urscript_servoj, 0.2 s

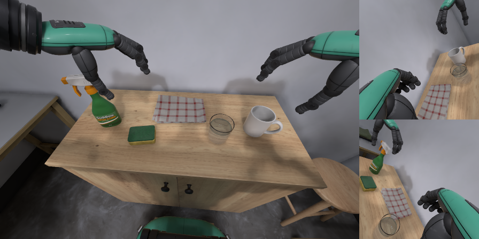R joints 124 95 -89 139 108 -53 3, 388 -176 328, 20 24 -95, 67 68 31, 80, tips 15 -1 124, 21 94 126, 4 94 125, -12 95 122, -27 95 107. L joints 90 86 -55 138 103 -53 7, 398 146 331, 20 -23 -95, -63 71 -31, 80, tips 15 1 125, 21 -94 126, 4 -94 126, -13 -94 122, -27 -94 107. Torso joints 211. Base. Head 5 40. Camera 155 7 496, 65 7 -76, 8 -100 -1
servoj([2.1719, 1.6496, -1.5509, 2.4339, 1.8825, -0.9243, 0.0520]) # right
rq_move(42) # right
set_thumb([0.015, -0.001, 0.124]) # right
set_index([0.021, 0.094, 0.126]) # right
set_middle([0.004, 0.094, 0.125]) # right
set_ring([-0.012, 0.095, 0.122]) # right
set_little([-0.027, 0.095, 0.107]) # right
servoj([1.5748, 1.5094, -0.9544, 2.4120, 1.8034, -0.9246, 0.1303]) # left
rq_move(42) # left
set_thumb([0.015, 0.001, 0.125]) # left
set_index([0.021, -0.094, 0.126]) # left
set_middle([0.004, -0.094, 0.126]) # left
set_ring([-0.013, -0.094, 0.122]) # left
set_little([-0.027, -0.094, 0.107]) # left
set_torso([0.211])
set_base([0.000, 0.000, 0.0000])
set_head([0.0858, 0.6986])

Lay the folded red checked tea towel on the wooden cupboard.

halt
